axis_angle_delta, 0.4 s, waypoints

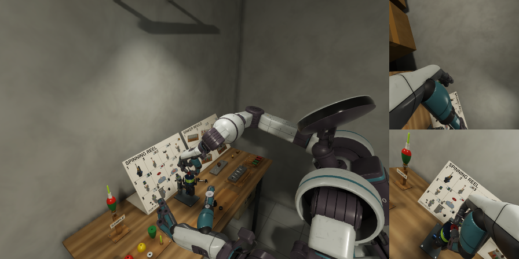R 708 190 180, 4 -1 -100, 99 12 4, 6, tips 24 39 133, 27 73 135, 9 56 80. L 450 531 409, 68 -72 12, -72 -65 24, 119, tips 21 14 152, 30 -130 154, 6 -130 154. Base. Camera 170 866 817, 54 -73 -41, -81 -58 -3

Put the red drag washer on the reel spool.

right position: 0.0 0.0 -1.4; rotation: 0.50 0.48 0.72 0.7; gripper: 0.0; thumb: 0.1 0.4 -0.1; index: 0.1 -0.4 -0.1; middle: 0.0 0.0 0.0
left position: -0.1 0.0 0.1; rotation: 0.41 -0.91 0.00 0.7; thumb: 0.0 0.0 0.0; index: 0.0 0.0 0.0; middle: 0.0 0.0 0.0
base: 0.0 0.0 0.1
